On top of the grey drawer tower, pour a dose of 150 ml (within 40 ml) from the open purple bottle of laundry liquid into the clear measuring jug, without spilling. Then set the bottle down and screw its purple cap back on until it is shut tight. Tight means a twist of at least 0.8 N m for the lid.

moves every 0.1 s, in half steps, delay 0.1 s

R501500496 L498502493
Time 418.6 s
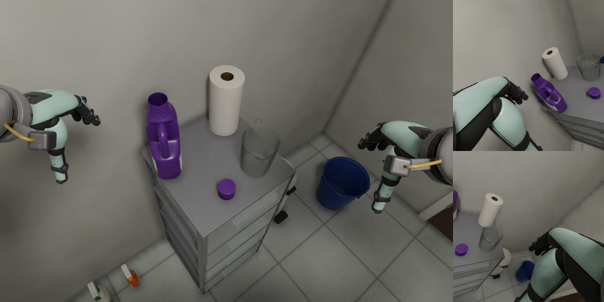C554 R565596312501600500511500599096t515488623i521606624m504606625r487607622e643561272 L446599321500600499489499401096t515512623i521394624m504394625r487393622e425602233

L498500493
Ri501500500r500489501
Ri502500500m501500500r500458494
Rm502500500r502436467
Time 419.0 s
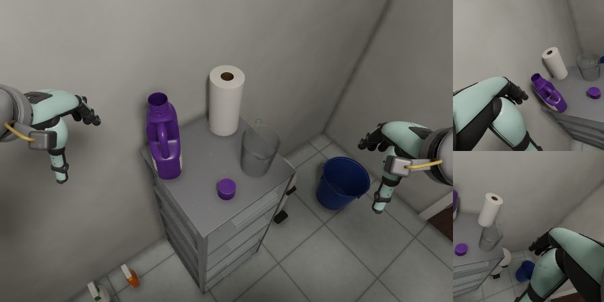C554 R566596312501600500511500599096t515488623i522605624m504606625r487592623e643561272 L446598321500600499489499401096t515512623i521394624m504394625r487393622e425602233

Rm502500500r503447447
Ri501500500r502475456
Rr501495477
Rr500499493
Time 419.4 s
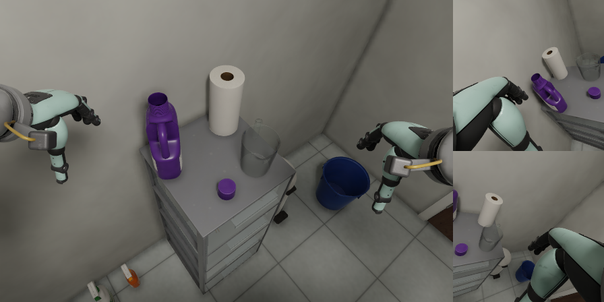C554 R566596312501600500512500599096t515488623i524605624m506606625r490540572e643561272 L446598321500600499489499401096t515512623i521394624m504394625r487393622e425602233

Rr500500495
R497498497r500501496
R495502496499500504500
R489506494495500509500
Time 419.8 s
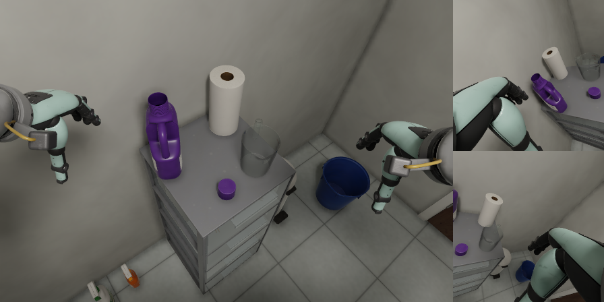C554 R565596312500600500511500599096t515488623i524605624m506606625r490540566e643561273 L445598321500600499489499401096t515512623i521394624m504394625r487393622e425602233

R482512492491502514500
R474516489487502519500e501518522
R467520485481504523500e504520520
R462520483478506528500e504524525
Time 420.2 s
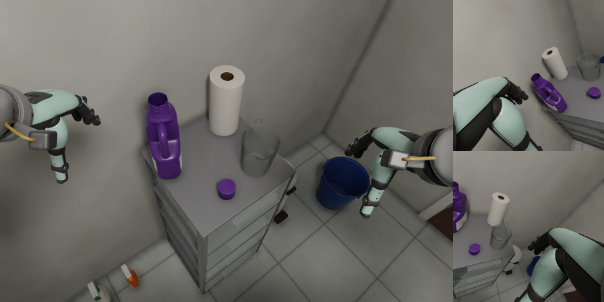C554 R560600310486599490513512598096t515488623i524605624m506606625r490540566e644563275 L446598321500600499489499401096t515512623i521394624m504394625r487393622e425602233

R457520479473508535500e506532532
R451518477467510540500e507534534
R446516473462514542500e505536535
R440510471457518546500e505540535
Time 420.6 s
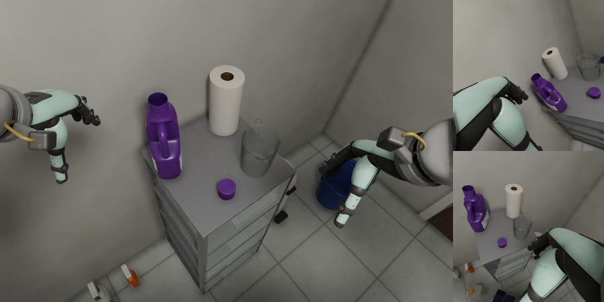C554 R548604305459586470513538591096t515488623i524605624m506606625r490540566e645567279 L446598321500600499489499401096t515512623i521394624m504394625r487393622e425602233

R436500470450522548500e506546538
R438490472443526550500e508548539
R438480477436530552500e510550539
R442470484427534551500e510554539
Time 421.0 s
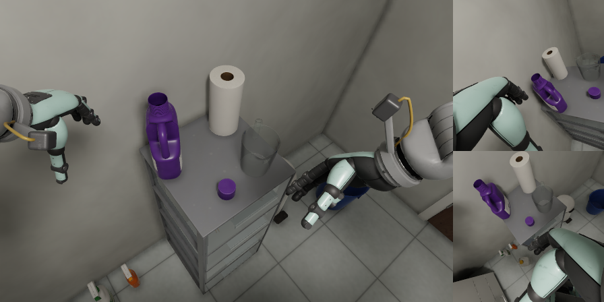C554 R533601299426547453507576564096t515488623i524605624m506606625r490540566e646574284 L445598321500600499489499401096t515512623i521394624m504394625r487393622e425602233

R446464496422538549500e508560539
R450460510416540547500e505564540
R454462522411542544500e501566540
R456470536408542540500e495566540
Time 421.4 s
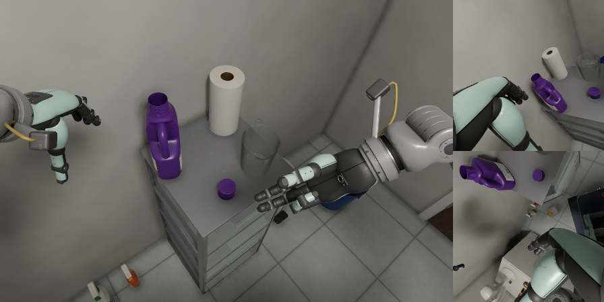C554 R521590301406491467487599508096t515488623i524605624m506606625r490540566e647583291 L446598321500600499489499401096t515512623i521394624m504394625r487393622e425602233

R455488546407540536500e486570542
R453506551409538532500e477574543
R452528553412536527500
R451548555414536523500
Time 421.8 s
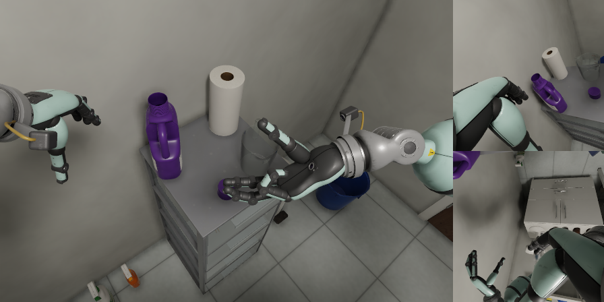C554 R511590315409461514459578452096t515488623i524605624m506606625r490540566e643595298 L446598321500600499489499401096t515512623i521394624m504394625r487393622e425602233

R454564554413536519500
R458578549414536515500
R462590544413538513500
R467602540413538513500
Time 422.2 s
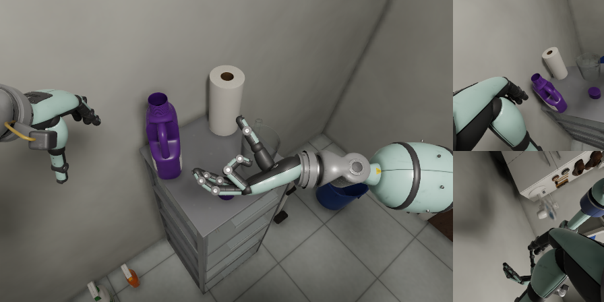C554 R503605327421472555439537430096t515488623i524605624m506606625r490540566e637605302 L446598321500600499489499401096t515512623i521394624m504394625r487393622e425602233

R474610533416538511500e460580518
R483614526417540508500
R489616520415542507500
R497614514415546507500e464562507
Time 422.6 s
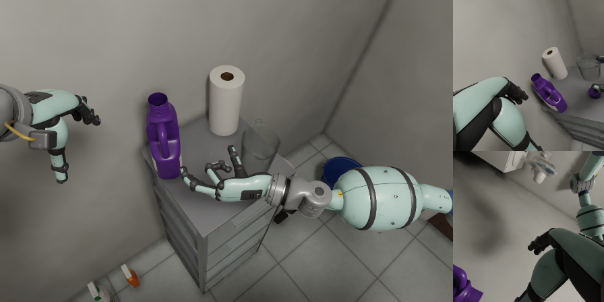C554 R499634336446519582416485448096t515488623i524605624m506606625r490540566e626622306 L446598321500600499489499401096t515512623i521394624m504394625r487393622e425602233

R505606510416548505500e470540502
R513594506419548502500
R517582500424546499500e475518500
R522570493430544499500e481508500
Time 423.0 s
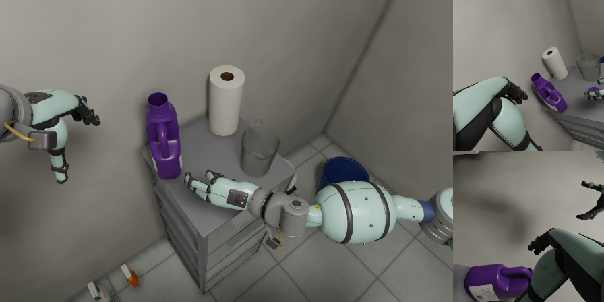C554 R502657338473567570406465497096t515488623i524605624m506606625r490540566e620629306 L445598321500600499489499401096t515512623i521394624m504394625r487393622e425602233

R524560487437542498500e485506499
R523548482444538496500e485504499
R519536481451534496500e485500499
R517528481455532495500e492500499
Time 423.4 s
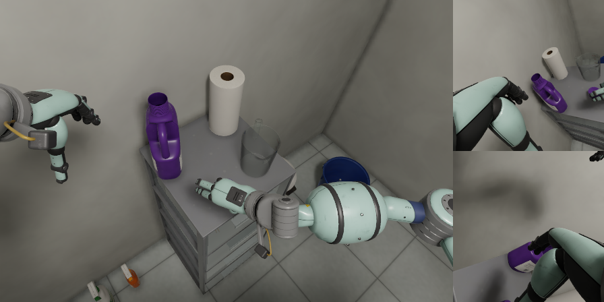C554 R508670334491591540411475538096t515488623i524605624m506606625r490540566e616629306 L446598321500600499489499401096t515512623i521394624m504394625r487393622e424602233

R517516481461528497500e494496500
R515508482467524497500e496490501
R513500486473520497500e500492500
R511496487475516498500e502496501
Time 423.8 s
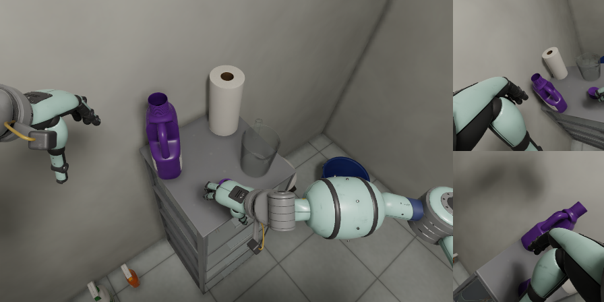C554 R511673330498598518419488557096t515488623i524605624m506606625r490540566e615627306 L446599321500600499489499401096t515512623i521394624m504394625r487393622e425602233

R508492488479514499500e500496500
R506494489484512499500e501498498
R505492491487508500500
R504494493492506499500
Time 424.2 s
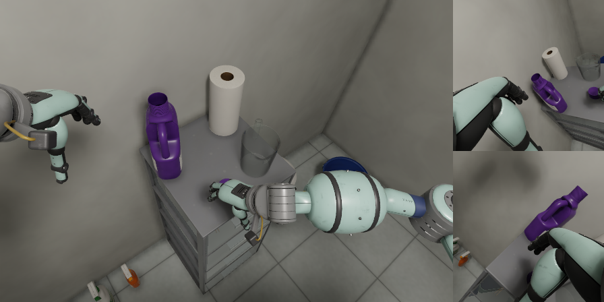C554 R513672328500600503425498566096t515488623i524605624m506606625r490540566e614624306 L445599321500600499489499401096t515512623i521394624m504394625r487393622e425602233

R502494494494504500500
hold
hold
hold
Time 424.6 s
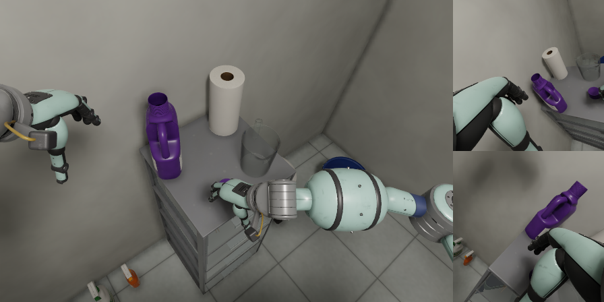C554 R513671327500600500426500568096t515488623i524605624m506606625r490540566e614624306 L446598321500600499489499401096t515512623i521394624m504394625r487393622e425602233

hold
hold
R500498494
hold
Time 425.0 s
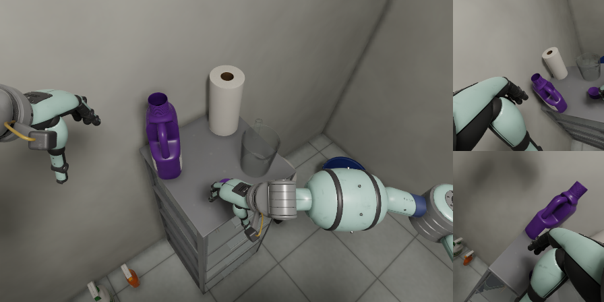C554 R513671327500600500426500568096t515488623i524605624m506606625r490540566e614624306 L446598321500600499489499401096t515512623i521394624m504394625r487393622e425602233

hold
hold
R501506515
R500516538
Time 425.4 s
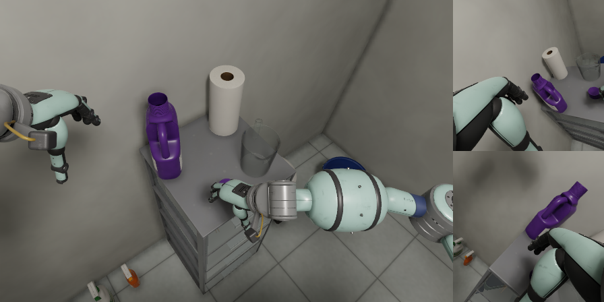C554 R513671328500600500426500568096t515488623i524605624m506606625r490540566e614625306 L445598321500600499489499401096t515512623i521394624m504394625r487393622e425602233

R498528563e487520500
R497536577
R498540586
R497538583
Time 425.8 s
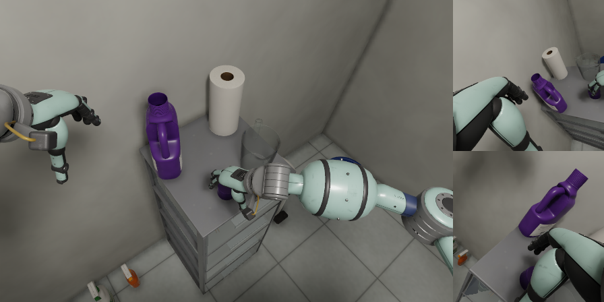C554 R512679345500600499426500567096t515488623i524605624m506606625r490540566e611629306 L446598321500600499489499401096t515512623i521394624m504394625r487393622e425602233

R498534573
R498526561
R500520544
R499512527
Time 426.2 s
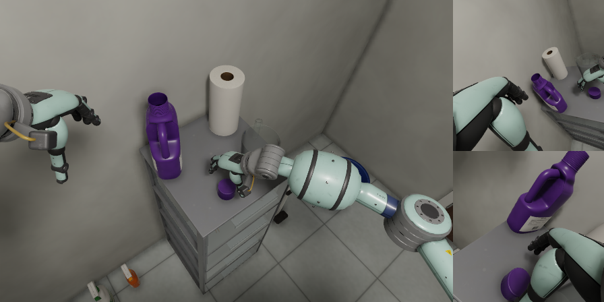C554 R512685359500600499426500568096t515488623i524605624m506606625r490540566e605633305 L446598321500600499489499401096t515512623i521394624m504394625r487393622e425602233

R501506511
R502500501
hold
hold
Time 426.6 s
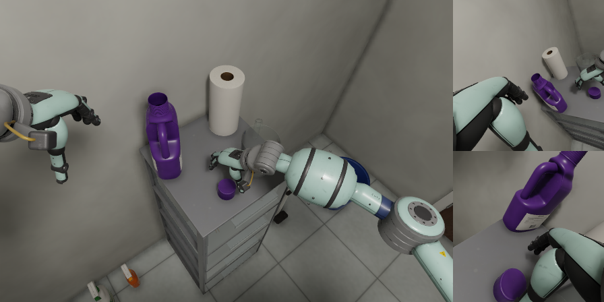C554 R512686362500600500426500568096t515488623i524605624m506606625r490540566e602635304 L446598321500600499489499401096t515512623i521394624m504394625r487393622e425602233

R500510494i500498501
R501524492501500498500t500505502i500495502m500497501r500500499
R503538491t500501500i500496501m500499500r501500500
R503546491t500504501i500495500m500496500r501500500e486526493
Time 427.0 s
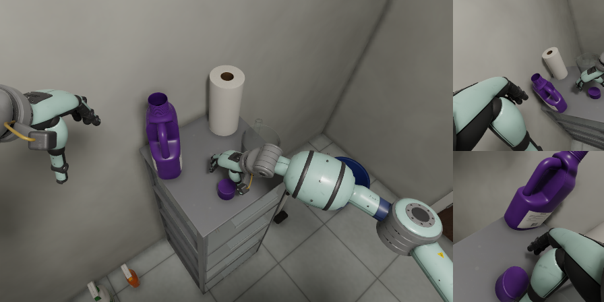C554 R512691361500600500426500568096t515491624i524601626m506605626r490540566e602637304 L445598321500600499489499401096t515512623i521394624m504394625r487393622e425602233

R503544491t500505501i500497500m500493500r500500501
R503534491t500508501i500496500m500490500r499500500
R503528491i500495500m500496500
R502518494i500496500m500496500
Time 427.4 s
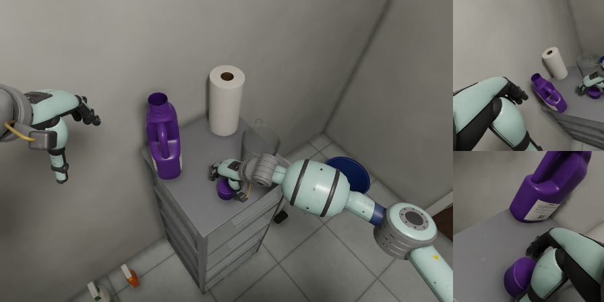C554 R512700361500600500426500568084t515497625i524596626m506596626r490540566e602641303 L446599321500600499489499401096t515512623i521394624m504394625r487393622e425602233

R502508494i501500500m500499500
Rt500506501i500499501m500495500r500500498
Rt500501500i500499500m500499500r501500500
Rt500502500m500499500
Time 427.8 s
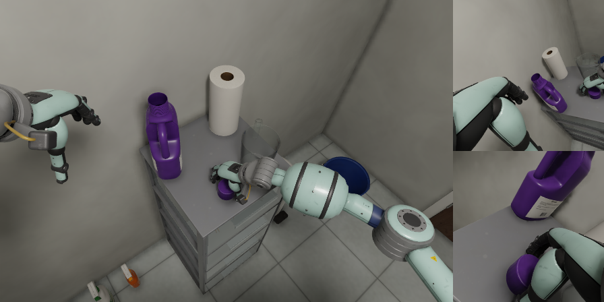C554 R512701361500600500426500568077t515501625i524594626m506593626r490540565e602642303 L446598321500600499489499401096t515512623i521394624m504394625r487393622e425602233

Rt500497499i500502499m500499500r500500501
Rt500501500i500500499m500495500
Rt500503500i500496500
Rm500495500
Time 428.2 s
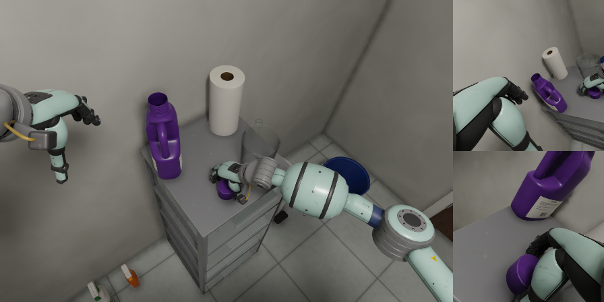C554 R512701361500600500426500568076t515501625i524593625m506590626r490540566e602642303 L446598321500600499489499401096t515512623i521394624m504394625r487393622e425602233

Ri500494500m500495499
Rt500503500i500495500m500495500
Ri500496500m500495500
Rt500503499i500495500m500495500
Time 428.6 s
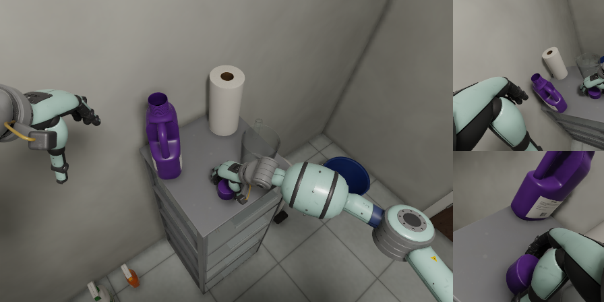C554 R512701361500600500426500568066t515505625i524587625m506584625r490540566e602642303 L446598321500600499489499401096t515512623i521394624m504394625r487393622e425602233

Rt500503500i500495500m500495500
Rt500504500i500495500m500495500
Rt500505500i500495500m500495500
Ri500495500m500495500
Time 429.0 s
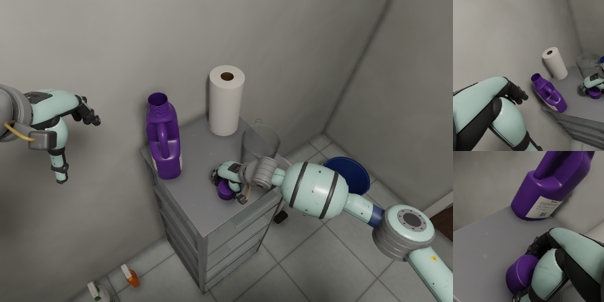C554 R512701361500600500426500568056t515509625i524581625m506578625r490540566e602642303 L446598321500600499489499401096t515512623i521394624m504394625r487393622e425602233

Rt500504500i500495500m501495500
Rt499499500i500495500m501500500
Rt500503500i500499500m500499500
Rt500508500i500499500m500497499r500500499
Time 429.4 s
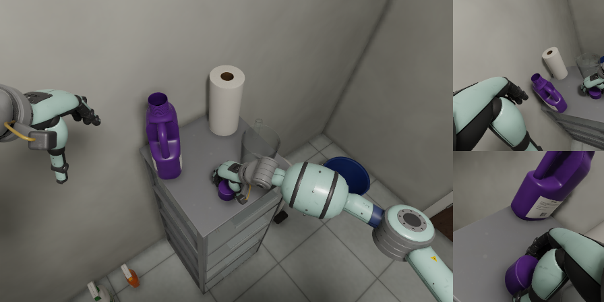C554 R512701361500600500426500568054t515508624i524577626m507577626r490540566e602642303 L446598321500600499489499401096t515512623i521394624m504394625r487393622e425602233

Rt501514499i499497499m500495498r500500497
Rt501514499i499495499m500494498
Ri499494499m500493498r500500497
Rr500500497
